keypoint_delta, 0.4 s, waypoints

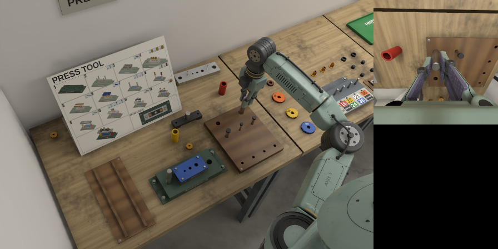R 283 973 802, 0 100 0, 52 0 -85, 17. Base. Camera 1931, 5 82 57, 100 -6 0

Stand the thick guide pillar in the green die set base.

R495460491508500486490499516
